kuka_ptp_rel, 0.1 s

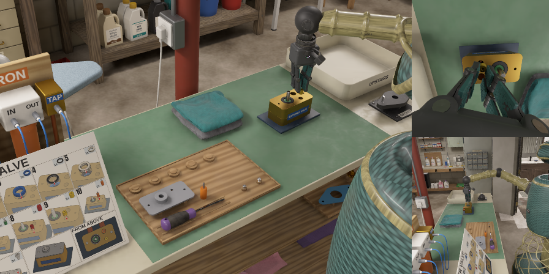R joints 113 63 70 102 100 89 -121, 723 -412 125, -1 0 -100, 37 93 -1, 14. Torso joints 522. Base. Camera -243 816 1043, 61 -52 -60, -63 -77 3

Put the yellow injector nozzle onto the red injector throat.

PTP_REL {A1 -0.14, A2 0.05, A3 -0.13, A4 -0.04, A5 -0.12, A6 -0.23, A7 -0.10}
GRIP(10.4)
